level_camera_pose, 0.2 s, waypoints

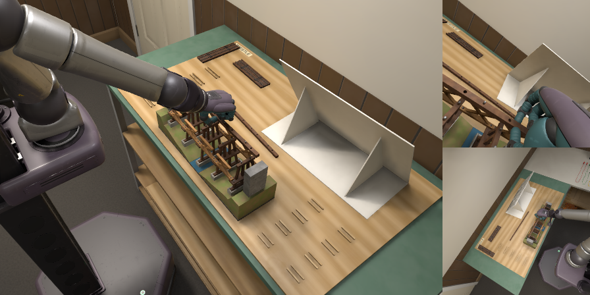R -7 684 715, 11 99 11, 81 -15 57, 0, tips 18 35 106, 18 56 108, 6 45 63, -10 42 56, -22 42 51. Base. Camera 861, 0 74 67, 100 0 0
R498671429511599511581485557000t500500500i500500500m500500500r500500500l500500500 B500500500

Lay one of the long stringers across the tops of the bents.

R498673428511599511581485557000t501507497i501493496m500499500l501500500
